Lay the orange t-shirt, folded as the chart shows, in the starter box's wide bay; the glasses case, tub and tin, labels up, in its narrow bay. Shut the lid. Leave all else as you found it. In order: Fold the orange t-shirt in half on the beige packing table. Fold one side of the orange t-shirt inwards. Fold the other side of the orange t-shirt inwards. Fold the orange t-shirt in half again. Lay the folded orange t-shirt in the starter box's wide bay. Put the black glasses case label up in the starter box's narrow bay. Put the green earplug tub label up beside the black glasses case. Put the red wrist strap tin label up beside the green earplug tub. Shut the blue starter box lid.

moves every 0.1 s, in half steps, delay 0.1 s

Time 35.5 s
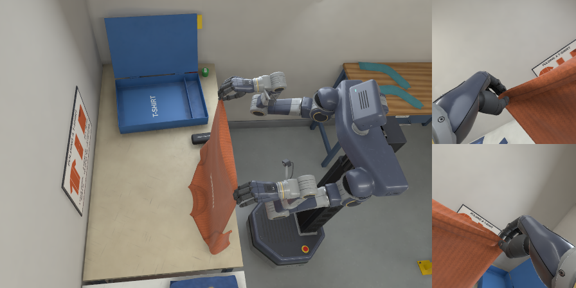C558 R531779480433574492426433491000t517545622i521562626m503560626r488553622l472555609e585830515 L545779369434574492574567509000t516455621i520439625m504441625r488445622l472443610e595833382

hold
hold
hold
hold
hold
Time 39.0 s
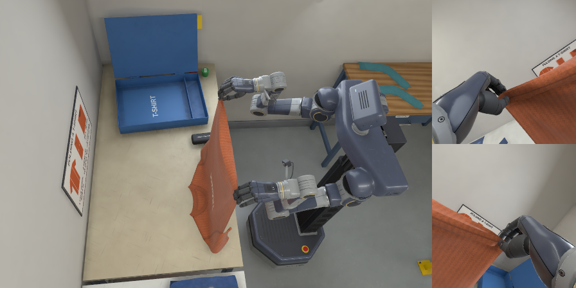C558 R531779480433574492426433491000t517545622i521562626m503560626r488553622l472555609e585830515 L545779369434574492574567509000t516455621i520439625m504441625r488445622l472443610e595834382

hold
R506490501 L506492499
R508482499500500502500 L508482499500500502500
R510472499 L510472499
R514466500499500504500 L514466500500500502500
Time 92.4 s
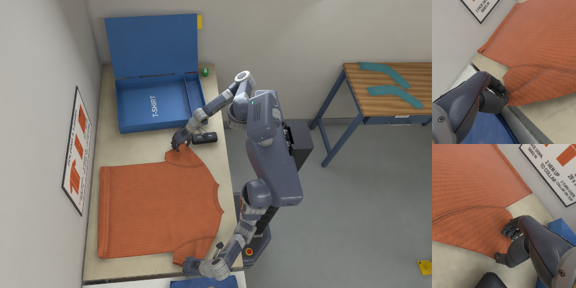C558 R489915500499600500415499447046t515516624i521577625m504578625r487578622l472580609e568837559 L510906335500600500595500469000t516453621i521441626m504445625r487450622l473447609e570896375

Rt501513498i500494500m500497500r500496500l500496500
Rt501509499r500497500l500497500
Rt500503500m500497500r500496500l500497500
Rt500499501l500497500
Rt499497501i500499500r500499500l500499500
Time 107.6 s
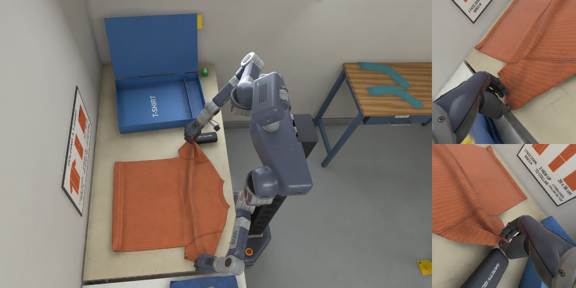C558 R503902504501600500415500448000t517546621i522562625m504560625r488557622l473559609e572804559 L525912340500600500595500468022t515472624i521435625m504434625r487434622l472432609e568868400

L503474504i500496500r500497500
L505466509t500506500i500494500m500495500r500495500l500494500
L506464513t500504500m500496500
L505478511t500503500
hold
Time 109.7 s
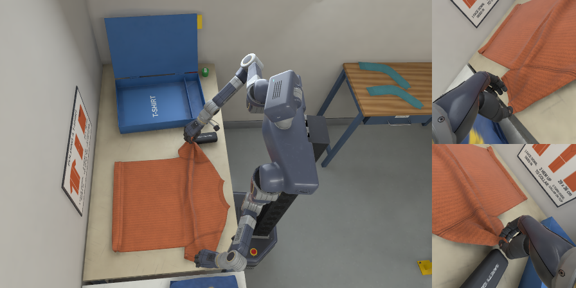C558 R503902504501600500415500447000t517546621i522562625m504560625r488557622l473559609e573812565 L526904342500600500595500469037t515479624i521427625m504427625r487427622l472424609e577869399

R461498475500494502500 L501500480500494500500 B487499483
R467498477500494500500 L501500480500494500500 B488499485
R470498480502494500500 L498500484500494500500 B489499487
R474498482 L500500488 B492499489
R481498487500498502500 L499500490500498502500 B494499492
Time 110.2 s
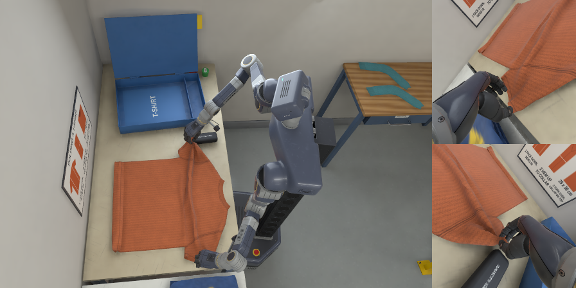C558 R503902504500600500415500447000t517546621i522562625m504560625r488557622l473559609e574813565 L526904342500600500595500469037t515479624i521427625m504427625r487427622l472424609e581870397

R489500492 B496499495
R496500497500498500500 L500500498500498500500
R500498498
hold
L502500498
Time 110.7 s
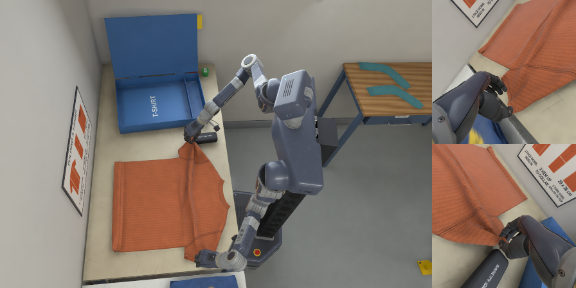C558 R503902504500600500415500447000t517546621i522562625m504560625r488557622l473559609e574813565 L526904342500600500595500469037t515479624i521427625m504427625r487427622l472424609e582870397

hold
hold
hold
hold
hold
L503498510500504500500t500501500i500499500m500499500r500499500l500499500
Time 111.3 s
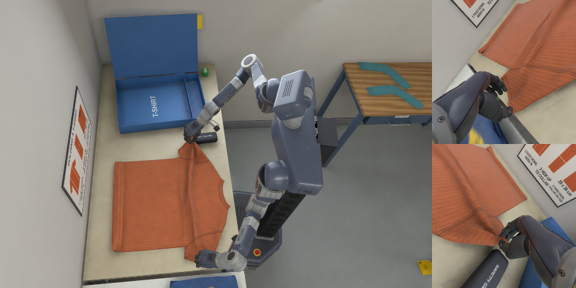C558 R503902504500600500415500447000t517546621i522562625m504560625r488557622l473559609e574813565 L526904342500600500595500469037t515479624i521427625m504427625r487427622l472424609e582870397

L505496523500510500500t500504500i500497500m500497500r500496500l500497500
L509496538500518500500m500497500
L510496550500522500500t500504500i500497500m500496500r500496500l501497500
L511496558500526500500t500503500i500497500m500497500r500497500l501497500
L512496562500528500500t500503500i500497500m500497500r500497500l500496500
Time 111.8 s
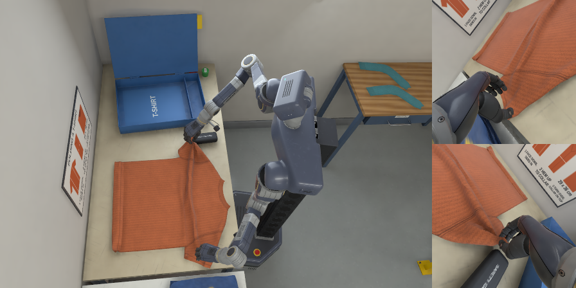C558 R503902504500600500415500447000t517546621i522562625m504560625r488557622l473559609e574813565 L528904350500600500591500458044t515483624i521424625m504424625r487423622l472421609e582869401

L512496564502530500500t500504500i500496500m500496500r500496500l500496500
L512496566502530500500
L509498568500528500500t500505500i500495500m500495500r500496500l500496500
L509500568500528500500i500497500m500497500
L509500568500528500500t501505500i500495500m500495500r500495500l501498500e516486534
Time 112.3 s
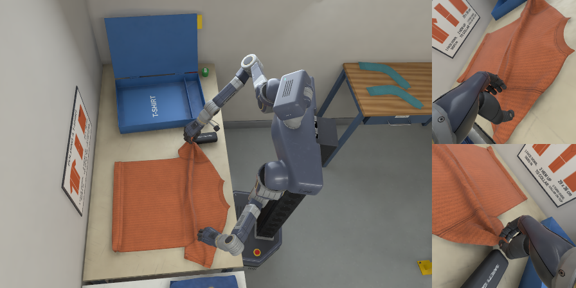C558 R503902504500600500415500447000t517546621i522562625m504560625r488557622l473559609e574813565 L530903368500600500576500435055t514488624i521418625m504418625r487418622l472415609e586867411

L509498570502528500500m500497500l500497500e517484537
L509500574502526500500t500505500i500495500m500495500r500495500l500496499e524482535
L508502580500524500500e532480536
L507504582500524500500t500505500i500495500m500495500r500495500l500495498e534478535
L507504582502524500500l500497499
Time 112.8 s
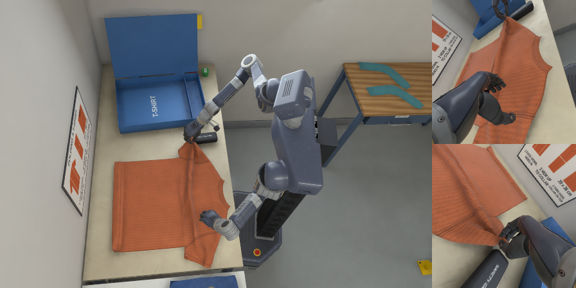C558 R503902504500600500415500447000t517546621i522562625m504560625r488557622l473559609e574813565 L532903388500600500557500418068t515495625i521412625m504411625r487411622l472410609e592862421

L507504584502524500500t500506500i500495500m500495500r500495500l500496499
L507506584500524500500t500504500l500497499
L508508580500524500500t500505500i500495500m500495500r500495500l500496498e528480520
L506510575502522500500t500504500m500496500l500496498e513478528
L505512569502522500500t500505500i500495500m500495500r500495500l500495498e507482525
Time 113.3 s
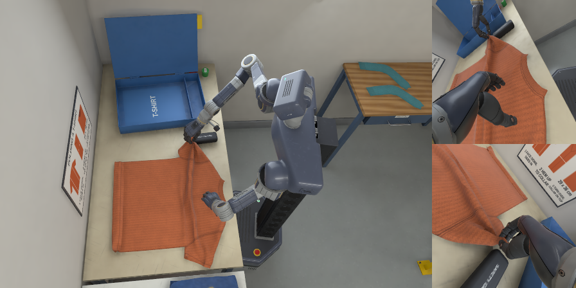C558 R503902504500600500415500447000t517546621i522562625m504560625r488557622l473559609e574813565 L533905411500600499537499407082t515502625i521405625m504405625r487404622l472404607e602856427

L504516563500522500500t500504500m500496500r501496500e504486517
L503522551500518500500i499497500m500497500l499496498e502488516
L503530539502510500500e502490512
L503532527502504502500r500499500e503494506
L502530516e502496502
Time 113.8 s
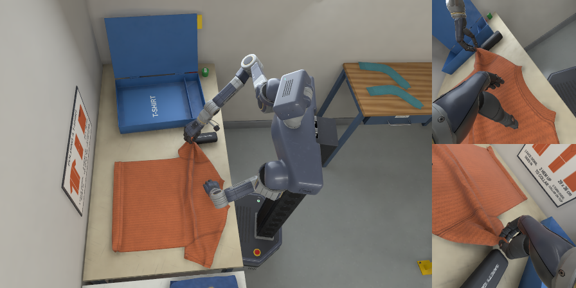C558 R503902504500600500415500447000t517546621i522562625m504560625r488557622l473559609e574813565 L534910427501600500521500402094t515507624i521399625m504399625r488399622l472399604e603852432

L501524506
L502516500500500500500
L502508498
L503504496
hold
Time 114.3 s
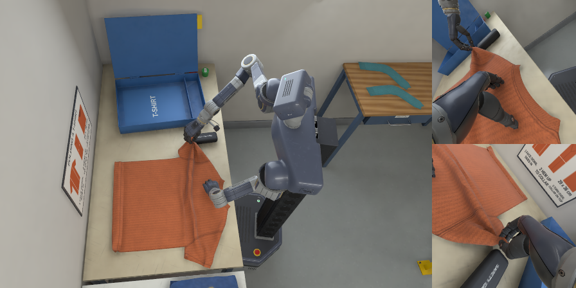C558 R503902504500600500415500447000t517546621i522562625m504560625r488557622l473559609e574813565 L534916430500600500520500402094t515508624i521399625m504399625r488398622l472399604e604852432

Li501500500
hold
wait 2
L506504499t501500500e499494510
R502498498 L512504500e500486518
R504498501 L520504499i500501501e503480523
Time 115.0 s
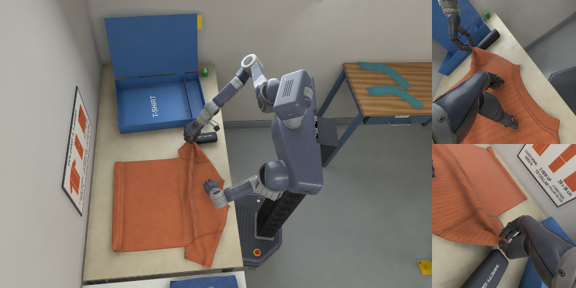C558 R503902504500600500415500447000t517546621i522562625m504560625r488557622l473559609e574813565 L534916430500600500521501402094t515508624i521399625m503399625r488398622l472399604e604852433

R508498501 L528504500m501500501e507476525
R510498499 L532504500t501499500e506470531
R512498500 L534504502e502466534
R514498500 L534504502t501498500i500499499m501500500r500502500e497464536
R516498500 L536504501t500494501i500501500m500502500r500504500l500503502e496464534
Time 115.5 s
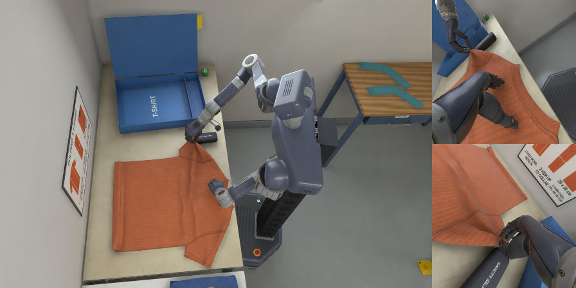C558 R505902505500600500415500447000t517546621i522562625m504560625r488557622l473559609e576813566 L541916431499600501521501402095t515508624i521399626m504398625r488398622l472399604e605844440

R520498503 L536504501t500491502i500502500m500503500e503468525
R526498501 L534504500t501494501r500503500l501503502e501468522
R530498502 L534504500t502497501i500498500e497466526
R532500502 L536504503t502500500i500496499e499470520
R534500502 L534504502t502501500r500501500e504476515
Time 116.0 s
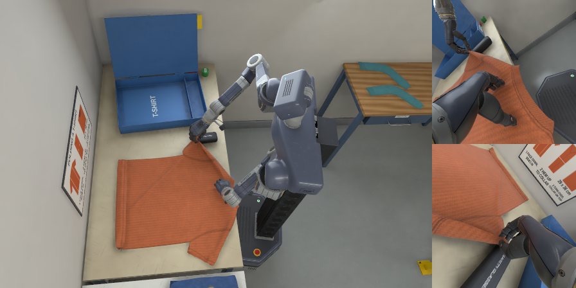C558 R511902506500600500415500447000t517546621i522562625m504560625r488557622l473559609e582813566 L549916432499600500521500402087t513502625i521401626m504400625r488403622l473403606e604835448

R534498502 L530504502t502501500e502478512
R528498502 L524504499t502501500l500501500e503484508
R520498501 L518504498e503490504
R512498500 L512504498m501500500
Lt502501500
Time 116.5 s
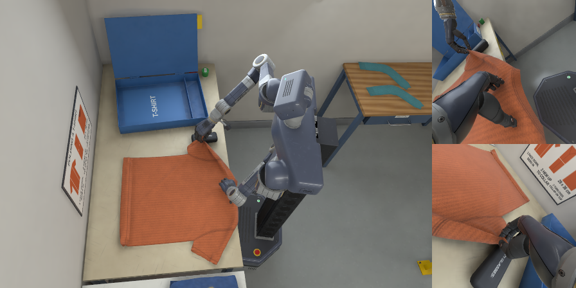C558 R518902507500600500415500447000t517546621i522562625m504560625r488557622l473559609e589812567 L555916433499600500520500402090t513504625i520399626m503399625r488404622l473404606e606830451

Li501499500
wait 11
L502500498
L499486496t502496501i500502501m500502501
L493470493500498500500t501492502i500503501m500503501
L483458492500494500500t501485502i499507502m500504501e491488509
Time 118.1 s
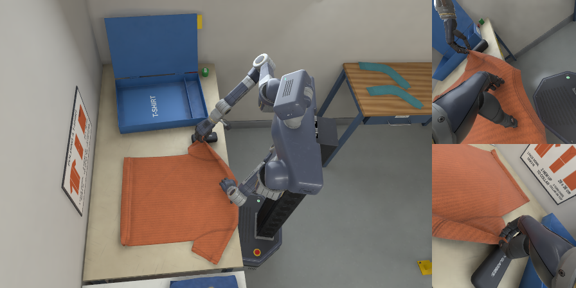C558 R518902507500600500415500447000t517546621i522562625m504560625r488557622l473559609e589812567 L555915433500600500521500402090t515504625i521399626m504400625r488404622l473404606e606829451

L471454488500488500500t501483501i499508502m500505500e491496505
L454458480500480500500t500506498i500497499m500502500l500499500e490514497
L441464474500474500500t499509498i500500498m500503500r500502500l500501501e492532485
L429470471500472500500t500507499i500494499m500501500e487550472
L420476467500472500500t500490500i500501500m500504499l500502501e469552478
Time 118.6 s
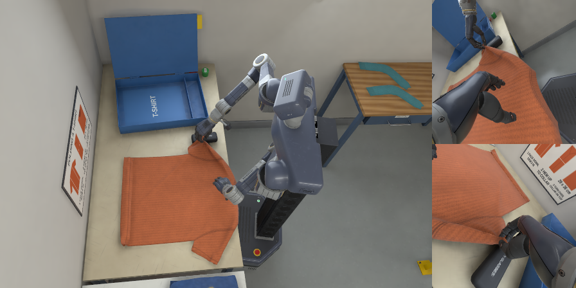C558 R518902507500600500415500447000t517546621i522562625m504560625r488557622l473559609e589812567 L545903429500600500534500406079t515498625i521404627m504405626r488404622l472403606e604831450

L414480467502472500500t500499499i500501499r500503500l500503501e443544489
R500500498 L409482468502470502500t500500499i500507499m500505500r500504500l500504501e430534495
L407486470500470502500t500504499i500505499m500501500l500502501
L409492472500472502500t500492500i500499500m500503500r500503500l500502501e452546469
L411494474500472502500t500498500i500502500m500503500r500503500l500502501e471558448
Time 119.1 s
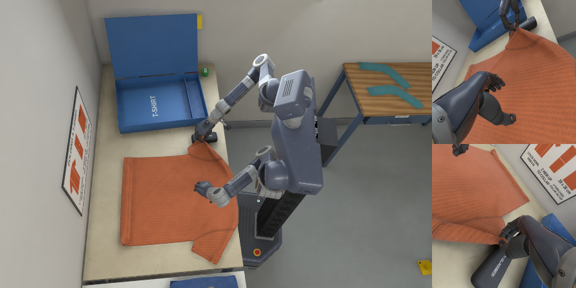C558 R518902507500600500415500447000t517546621i522562625m504560625r488557622l473559609e589812567 L521898421500600500558500419072t515496624i521408625m504410625r488409622l472408608e590843446

L414498479500472502500t500496500m500501500r499504500l500504501e480562435
L415498483502472502500t500489500i500509500m500504500e479560429
L421500486502474502500t500501500i501504500m500502500r500502500e479554427
L453500490500484502500t500498500m500502500e495544429
Lt500506500e513536431
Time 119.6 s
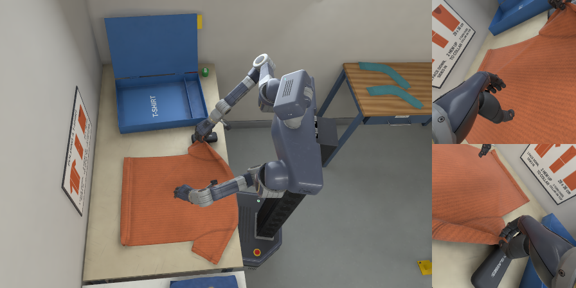C558 R518902507500600500415500447000t517546621i522562625m504560625r488557622l473559609e590812567 L497898415501600500577499436057t515486625i521414626m504414625r487413622l472412609e582859429

L500498500e521530432
Le517526432
Le513522429
Le509518431
Le506514436
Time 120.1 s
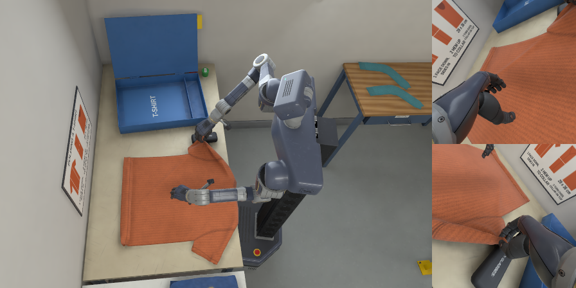C558 R518902507500600500415500447000t517546621i522562625m504560625r488557622l473559609e590812567 L495898415500600499578500438063t515492625i521414626m504414625r488414622l472412609e586867410

Le503512444
Le500508454
Lm500501500r500501500l500501500e499504464
L481500493502492500500t500498500i500501500
L445502487500482500500t500493500i499503500m500502500r500502500l500502500e444502376
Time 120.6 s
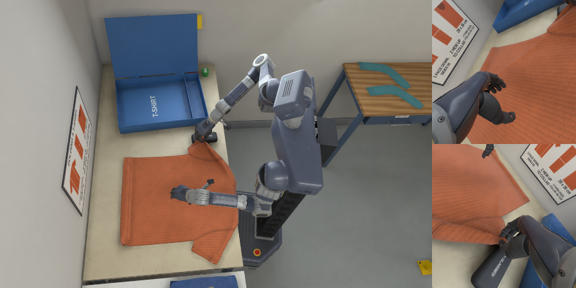C558 R518902507500600500415500447000t517546621i522562625m504560625r488557622l473559609e589812567 L495898415500600500578500438063t515492625i521414626m504414625r488414622l472412609e587870396

L421504484500476500500t500499500i499500500m500501500e415490366
L409498486502474502500t500493500i500504500m500503500r500503500l500502500
L411500484502472500500t500501500i500503500
L413502487500472500500t500496500i500502500m500501500r500503500l500502500
L417502487500472502500t500501500
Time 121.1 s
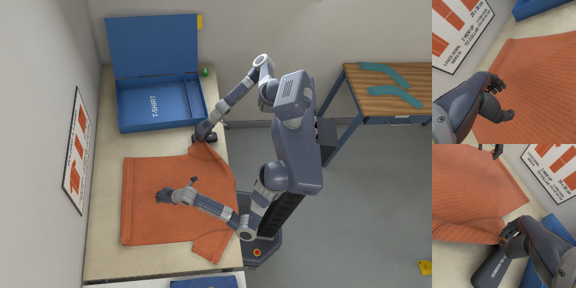C558 R518902507500600500415500447000t517546621i522562625m504560625r488557622l473559609e589812567 L475898412501600500590499456054t515486625i521418626m504417625r488417622l472415609e566866368

L423502488500474502500t500496500i500502500m500501500l500502500
L437502490502480502500t500501500i501500500m499500500l500501500
L453502490500486502500t500496499i500502500m500502500
L475502493500490502500t500502500
L493502495t500502500
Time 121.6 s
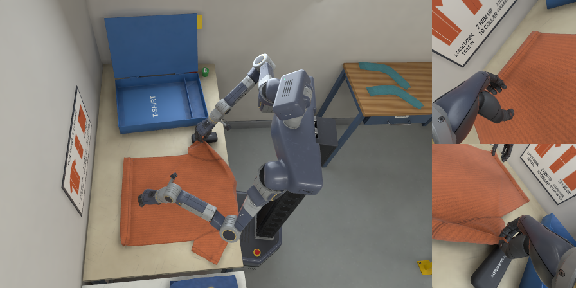C558 R518902507500600500415500447000t517546621i522562625m504560625r488557622l473559609e590812567 L455899409500600500597500475051t515485625i521419626m504418625r488419622l472417609e549860366

L500500498
hold
hold
hold
L503500496
L504500497 B500500499
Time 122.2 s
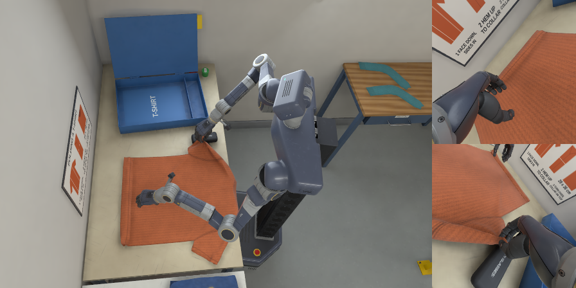C558 R518902507500600500415500447000t517546621i522562625m504560625r488557622l473559609e590812567 L454899409500600500597500477052t515486625i521420626m504419625r488419622l472417609e548860366

R501498496 L505498495 B500500498
R499498494500498500500 L505498493500498500500 B500500496
R499500492 L506500489 B501501495
R499500494500498500500 L506500487500498500500 B501501494
R495498491500498500500 L506498485500496500500 B501501493
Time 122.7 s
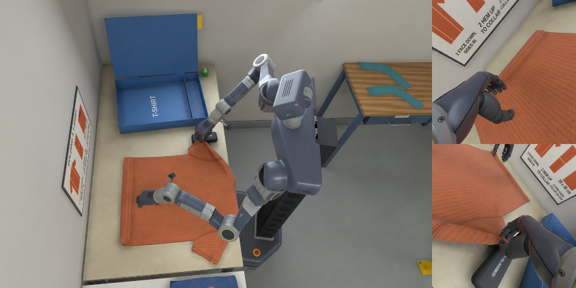C558 R518902507500600500415500448000t517546621i522562625m504560625r488557622l473559609e590812567 L454899409500600500597500477052t515486625i521420626m504419625r488419622l472417609e548860366

R495498489502496500500 L508498483500496500500 B501500491
R495498489500496500500 L509498479500496500500e509500491 B501501490
R495498489500496502500 L509500479500496500500 B501501489
R494500487500494502500 L509500475500496500500 B501501488
R492500483500494500500 L512500473500496500500 B502501487
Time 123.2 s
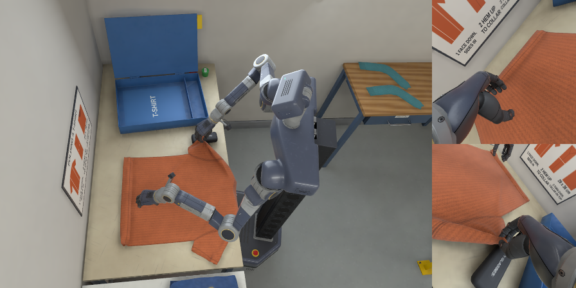C558 R518902507500600500415500448000t517546621i522562625m504560625r488557622l473559609e590813567 L454899409500600500597500477052t515486625i521420626m504419625r488419622l472417609e548861366

R492498485500494500500 L512498471500494500500 B502501486
R490498483500494500500 L512498471500494500500 B502501484
R490500483500494500500 L514500470500494500500 B502502483
R492500481500494500500 L515498466500492500500 B502502482
R490498481500494500500 L515500462500492500500 B502502482
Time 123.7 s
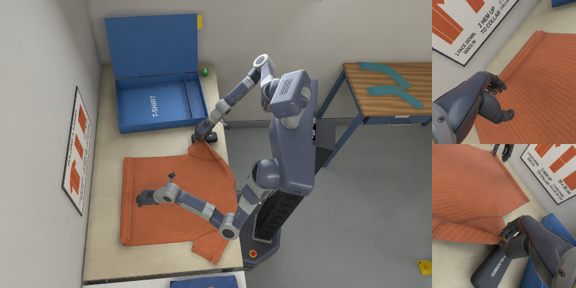C558 R518902507500600500415500447000t517546621i522562625m504560625r488557622l473559609e590813567 L454899409500600500597500477052t515486625i521420626m504419625r488419622l472417609e549863369

R489498478500492500500 L515500462500492500500 B502501481
R489498478500492500500 L515498462500492500500 B502502480
R487498478500492500500 L515498462500492500500 B502502479
R487498478500492500500 L515500460500492500500 B503502479
R487498476500492502500 L516500456500492500500 B503502478
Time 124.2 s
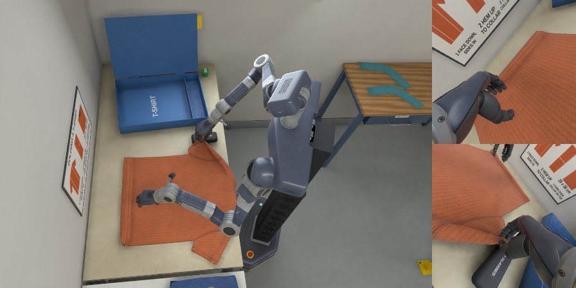C558 R518902507500600500415500448000t517546621i522562625m504560625r488557622l473559609e591813567 L454899409500600500597500477052t515486625i521420626m504419625r488419622l472417609e550866373

R487500476500490502500 L518500456498492500500 B503502477
R487500476500490500500 L518500456498490500500e524506501 B502502477
R487498476500492500500 L518498456500490500500 B502502477
R487498474500492500500 L520498454500490498500 B503502476
R485498474500490500500 L520498454500492500500 B503502475
